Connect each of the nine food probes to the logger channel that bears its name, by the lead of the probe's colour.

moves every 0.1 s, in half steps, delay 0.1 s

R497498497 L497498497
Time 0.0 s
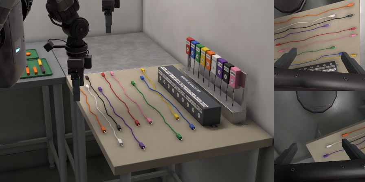C524 R453646586500600500499500600110e438525529 L471627704500600500499500600110e398535694

hold
L496498499
R499500499 L496498502499496499500
L494500503496494496500
L492502503496494493500
L492504503496492493500
L492504503493490493500
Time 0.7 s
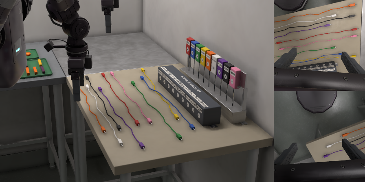C524 R453647586500600500499500600110e439525529 L471628705503600497496503600110e395537696

L492506500491490492500e479528522
L494510497490490490500
L494514494488488492500e477538525
L497516492487488490500e478544526
L501518484484490490500e478548526
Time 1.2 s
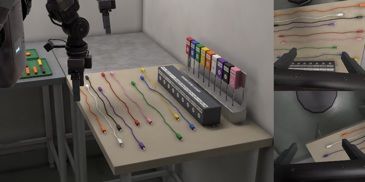C524 R453647586500600500499500600110e439525529 L469631706511599489486513598110e388545701

L506520476483490489500e484554526
L512522470483492489500e487558526
L517522461483494489500e494562524
L524520451481496491500e499566524
L530518443481498491500e509568522
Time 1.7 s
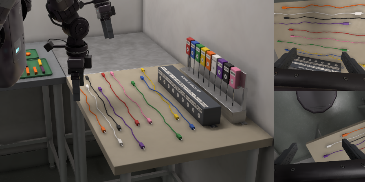C524 R453647586500600500499500600110e439525529 L472637699522594474480530593110e382559708

L534514433481500491500e519564518
L538508425481504491500e527564515
L542502418484506490500e534564513
L544494413487508490500e543556510
L544488407487512490500e552548506
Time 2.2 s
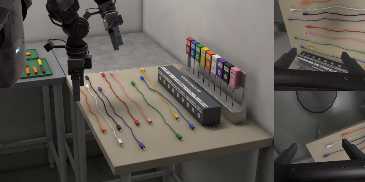C524 R453647586500600500499500600110e439525529 L483641681529586458485547587110e387577713

L544484401488514492500e559542501
L543480400491514492500e565536498
L541480401496516493500e572524494
Re501502501 L539482401498518493500e582510487
L536484404503520494500e583498482
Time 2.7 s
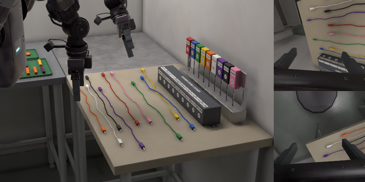C524 R453647586500600500499500600110e439525529 L494637657529580447498556583110e404587713

L533488407507520496500e589490477
L533492416511520497500e590480467
L529498426516518498500e585470462
L528500436518516498500e578462458
L527500448521514495500e568456454
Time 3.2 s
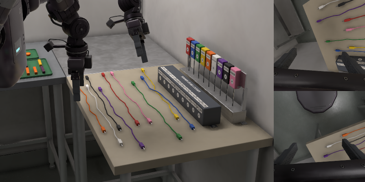C524 R453646586500600500499500600110e439525529 L505635632522582447516550585110e428583705

L526498461524512495500e558446453
L525494474525510494500e550444451
L525492482525508491500e540446452
L525490491525506491500e533450454
L524486498524504492500e526456458
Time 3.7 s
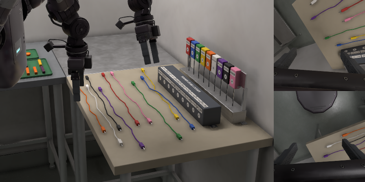C524 R453647586500600500499500600110e438525529 L513635621520591464528529591110e442569692

L523486502521504492500e520456458
L520486505518502492500e515462464
L517484505518500492500e512468467
L513484504514500494500e509474473
L510488504510500496500e507482479
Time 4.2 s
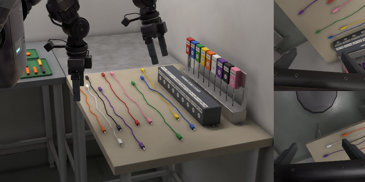C524 R453647586500600500499500600110e439525530 L520631622527595484533506594110e447557683

L506492503507500496500e505490486
L501494501e505494489
Le504498493
hold
hold
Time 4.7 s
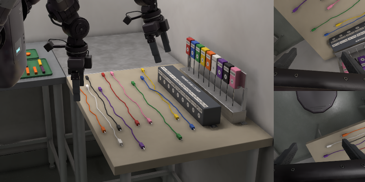C524 R453647586500600500499500600110e438525530 L523629623529595489533500594110e447554680

hold
hold
L496498496
L494498494
hold
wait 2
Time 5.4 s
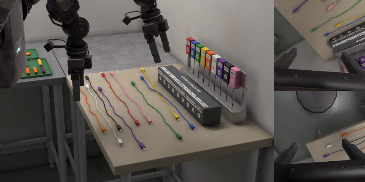C524 R453647586500600500499500600110e438525529 L522629623529595489533501594110e447554680

hold
R499498499501504499500
R500498500501508499500
R503496500501512499500
R507494501503516500500
R509494503503520500500
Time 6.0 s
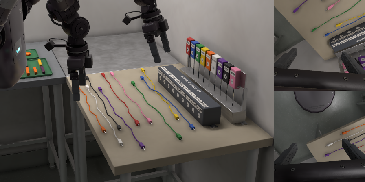C524 R454646586501600501505499600110e439525529 L522629623529595489533501594110e447554680

R510494504503526497500
R511492505504530498500
R514490505504534498500e506502494
R517490505506540497500e506502494
R519490507507544498500e507506490
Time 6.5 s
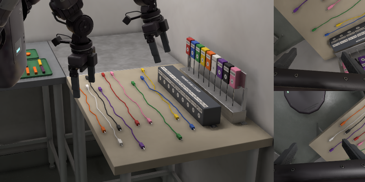C524 R458644588503600504534495594110e440526527 L522629623529595489533501594110e447554680

R520488505508548500500
R523486505508552500500
R526486505508554500500
R526486505508558500500e510508490
R527484504510562501500e507506490
